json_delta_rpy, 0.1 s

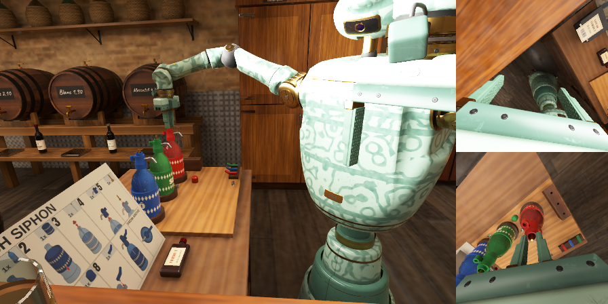R 366 -677 277, 0 0 -100, -90 -43 0, 18. L 464 282 409, 0 0 -100, 0 -100 0, 110. Base. Camera 775 401 531, -52 -79 -33, -83 56 -4

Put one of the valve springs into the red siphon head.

{"right": {"position": {"x": -0.2, "y": 0.1, "z": 5.7}}}
